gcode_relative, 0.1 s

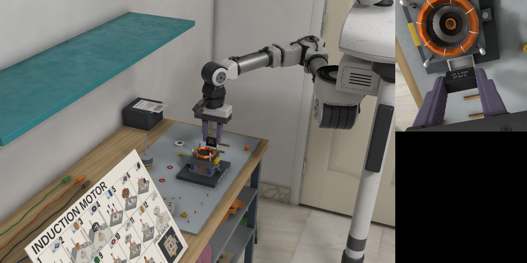R 619 -51 926, 0 1 -100, 100 -1 0, 35. Base. Camera 103 1380 1733, 33 -83 -46, -93 -38 2

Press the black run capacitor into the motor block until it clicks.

G91 G1 X0.0 Y0.4 Z-9.2 A0.0 B0.0 C0.0 S23.8
